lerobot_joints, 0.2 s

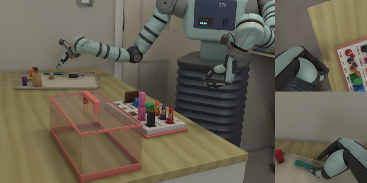R joints 12 27 40 86 -1 -107 153, 300 -720 858, 29 -57 -77, -86 -50 5, 11, tips 13 22 104, 13 54 105, 5 37 62. L joints 68 22 -16 46 101 -123 146, 623 114 954, -10 -88 -47, -4 -47 88, 0, tips 10 -34 103, 18 -39 104, 3 -42 105. Torso joints 263. Base. Camera 1614 347 1195, -87 -41 -27, -43 90 4
{"right_j1.pos": 12.2, "right_j2.pos": 26.8, "right_j3.pos": 40.4, "right_j4.pos": 85.8, "right_j5.pos": -0.7, "right_j6.pos": -107.0, "right_j7.pos": 153.1, "right_grip.pos": 13, "right_thumb_x.pos": 12.7, "right_thumb_y.pos": 22.2, "right_thumb_z.pos": 104.4, "right_index_x.pos": 12.9, "right_index_y.pos": 54.3, "right_index_z.pos": 105.2, "right_middle_x.pos": 5.2, "right_middle_y.pos": 36.8, "right_middle_z.pos": 62.0, "left_j1.pos": 68.4, "left_j2.pos": 22.0, "left_j3.pos": -15.5, "left_j4.pos": 45.7, "left_j5.pos": 101.3, "left_j6.pos": -122.6, "left_j7.pos": 145.5, "left_grip.pos": 0, "left_thumb_x.pos": 9.8, "left_thumb_y.pos": -33.9, "left_thumb_z.pos": 103.1, "left_index_x.pos": 18.3, "left_index_y.pos": -38.6, "left_index_z.pos": 104.3, "left_middle_x.pos": 3.2, "left_middle_y.pos": -41.6, "left_middle_z.pos": 105.2, "t1.pos": 263.0, "forward.pos": 0.0, "left.pos": 0.0, "turn_left.pos": 0.0}

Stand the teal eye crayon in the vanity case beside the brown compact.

{"right_j1.pos": 12.1, "right_j2.pos": 27.0, "right_j3.pos": 40.2, "right_j4.pos": 84.8, "right_j5.pos": -0.9, "right_j6.pos": -106.0, "right_j7.pos": 153.4, "right_grip.pos": 13, "right_thumb_x.pos": 12.6, "right_thumb_y.pos": 22.5, "right_thumb_z.pos": 104.3, "right_index_x.pos": 13.0, "right_index_y.pos": 55.2, "right_index_z.pos": 105.3, "right_middle_x.pos": 5.2, "right_middle_y.pos": 36.9, "right_middle_z.pos": 62.6, "left_j1.pos": 68.4, "left_j2.pos": 22.0, "left_j3.pos": -15.5, "left_j4.pos": 45.7, "left_j5.pos": 101.3, "left_j6.pos": -122.6, "left_j7.pos": 145.5, "left_grip.pos": 0, "left_thumb_x.pos": 10.9, "left_thumb_y.pos": -35.9, "left_thumb_z.pos": 102.5, "left_index_x.pos": 18.9, "left_index_y.pos": -40.5, "left_index_z.pos": 104.2, "left_middle_x.pos": 3.4, "left_middle_y.pos": -40.8, "left_middle_z.pos": 104.4, "t1.pos": 263.0, "forward.pos": 0.2, "left.pos": 0.1, "turn_left.pos": 0.0}
